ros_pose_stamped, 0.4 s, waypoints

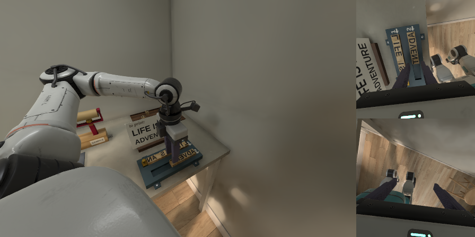R 273 -182 226, 0 0 -100, 0 -100 0, 128. L 331 297 77, 0 0 -100, -24 -97 0, 39. Base. Head 45 34. Camera 132 63 452, 58 59 -56, 71 -70 0
right_pose: {position: {x: 0.2726, y: -0.1819, z: 0.2260}, orientation: {x: -1.000, y: 0.000, z: 0.001, w: 0.000}}
right_gripper: {position: 0.1280}
left_pose: {position: {x: 0.3305, y: 0.2965, z: 0.0768}, orientation: {x: -0.993, y: 0.120, z: 0.000, w: 0.000}}
left_gripper: {position: 0.0388}
base: {forward: 0.0000, left: 0.0000, turn_left: 0.000}
head: {pan: 0.791, tilt: 0.590}

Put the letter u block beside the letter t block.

left_pose: {position: {x: 0.3305, y: 0.2965, z: 0.0767}, orientation: {x: -0.993, y: 0.120, z: 0.000, w: 0.000}}
base: {forward: 0.0508, left: 0.0000, turn_left: 0.001}
head: {pan: 0.789, tilt: 0.589}
